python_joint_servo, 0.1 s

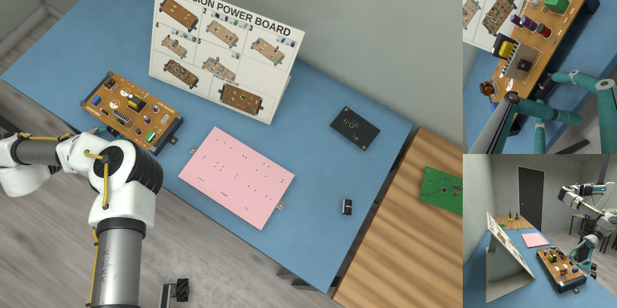R joints 83 4 -113 77 -143 92 123, 664 -45 33, 65 -48 -59, -47 35 -81, 61, tips 0 54 154, 24 14 200, -25 15 200. Torso joints 352. Base. Camera 235 -358 983, 34 -4 -94, -3 -100 3
arm.servo_j([1.441, 0.068, -1.977, 1.341, -2.501, 1.598, 2.149])
arm.gripper.move(0.061)
arm.move_thumb(0.000, 0.054, 0.154)
arm.move_index(0.024, 0.014, 0.200)
arm.move_middle(-0.025, 0.015, 0.200)
torso.move(0.352)
base.move(0.000, 0.000, 0.000)

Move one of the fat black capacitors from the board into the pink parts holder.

arm.servo_j([1.439, 0.053, -1.973, 1.360, -2.497, 1.630, 2.166])
arm.gripper.move(0.046)
arm.move_index(0.017, 0.013, 0.199)
arm.move_middle(-0.019, 0.014, 0.199)
